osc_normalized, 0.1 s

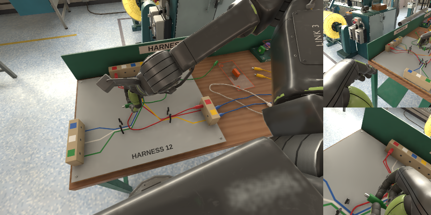R 366 -37 94, -11 25 -96, 99 6 -10, 0, tips 19 36 106, 19 57 108, 7 45 63, -10 43 56, -22 42 51. L 394 457 258, -34 -51 -79, -77 64 -8, 96, tips 15 12 123, 21 -106 124, 4 -106 125, -13 -107 122, -28 -104 102. Base. Head -23 57. Camera 87 -25 487, 51 -21 -84, -39 -92 0

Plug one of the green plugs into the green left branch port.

[-0.009, 0.011, -0.018, 0.000, 0.000, 0.000, 1.00, 0.000, 0.000, 0.000, 0.000, 0.000, 0.000, 0.000, 0.000, 0.000, 0.000, 0.000, 0.000, 0.000, 0.000, 0.000, 0.000, 0.000, 0.000, 0.000, 0.000, 0.000, -1.00, 0.000, 0.000, 0.000, 0.000, 0.000, 0.000, 0.000, 0.000, 0.000, 0.000, 0.000, 0.000, 0.000, 0.000, 0.000, 0.000, 0.000, 0.000, 0.000, 0.000]
